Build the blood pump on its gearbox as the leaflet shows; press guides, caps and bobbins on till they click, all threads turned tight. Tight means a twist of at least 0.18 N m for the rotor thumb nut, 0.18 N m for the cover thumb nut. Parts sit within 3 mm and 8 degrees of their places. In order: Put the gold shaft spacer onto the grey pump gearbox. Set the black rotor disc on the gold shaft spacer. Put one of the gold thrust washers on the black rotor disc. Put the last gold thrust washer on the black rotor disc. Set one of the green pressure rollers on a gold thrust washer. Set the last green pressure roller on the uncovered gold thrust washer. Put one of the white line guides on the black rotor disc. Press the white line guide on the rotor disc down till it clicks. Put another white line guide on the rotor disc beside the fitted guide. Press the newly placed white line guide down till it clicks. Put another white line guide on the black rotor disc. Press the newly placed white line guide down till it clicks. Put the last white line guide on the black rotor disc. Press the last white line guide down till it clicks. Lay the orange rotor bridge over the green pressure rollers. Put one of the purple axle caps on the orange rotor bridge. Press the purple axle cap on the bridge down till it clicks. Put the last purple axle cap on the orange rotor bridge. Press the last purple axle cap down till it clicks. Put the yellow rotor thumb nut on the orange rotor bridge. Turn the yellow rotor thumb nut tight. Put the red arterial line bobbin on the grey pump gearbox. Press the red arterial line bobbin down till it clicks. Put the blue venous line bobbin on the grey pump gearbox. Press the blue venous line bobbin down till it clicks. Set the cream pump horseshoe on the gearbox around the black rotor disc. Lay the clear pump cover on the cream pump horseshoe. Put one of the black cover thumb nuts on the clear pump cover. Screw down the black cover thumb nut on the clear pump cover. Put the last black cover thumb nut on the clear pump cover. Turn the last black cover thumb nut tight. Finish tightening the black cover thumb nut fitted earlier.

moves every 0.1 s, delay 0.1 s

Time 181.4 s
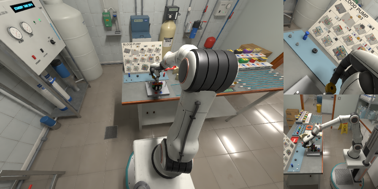C550 R532644414500600501468499595011t524544654i525588656m509564589r486560579l469559572e539533288

R514491470499512499500
R510498480498507499500
R506505490498503499500
R503506496
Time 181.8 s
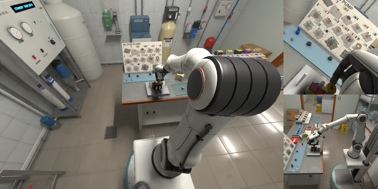C550 R537641403500600502482498598011t524544654i525588656m509564589r486560579l469559572e538530278

hold
hold
hold
R500500499
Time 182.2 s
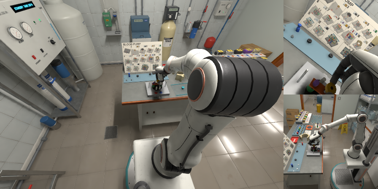C550 R538643402501600500483500599011t524544654i525588656m509564589r486560579l469559572e538530278

R500502499500499499500
R500504499500500498500
R500505500
R501505500
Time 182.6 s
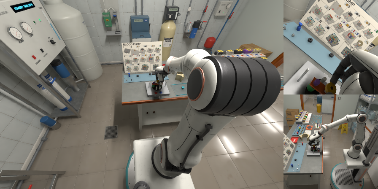C550 R538644402503600500483500599011t524544654i525588656m509564589r486560579l469559572e538530279

R501505499
R500504499
R500504499
R501503499
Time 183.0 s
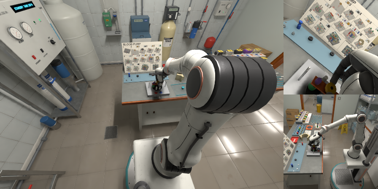C550 R538646402503600500483500599011t524544654i525588656m509564589r486560579l469559572e538531280

R500499499
Rt503513496r499501500
hold
hold
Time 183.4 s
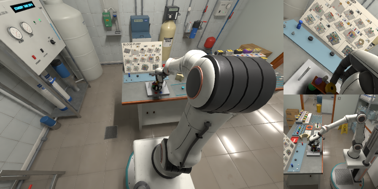C550 R538646402503600500483500599011t524544654i525588656m509564589r485561579l469559572e538531280

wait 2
Rt503511496i502489496
Rt501505498i501495498
Rt500499500i500501500
Rt500499500
Rt500498500i500501500
Rt500498500i500502500
Rt500497500
Rt500498500i499502500
Rt500499500
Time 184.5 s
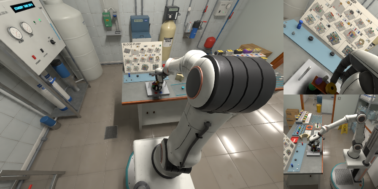C550 R538646402503600500483500599017t524540654i524592656m509564589r485561579l469559572e538531280

Rm500498507r501497504l500499502
Ri500501500m500499508r501497509l500497508
Rm500499508r501500507l500498506
Rm499500508r500499504l501498508
R501499499501500500500m499499508r499500503l502499505
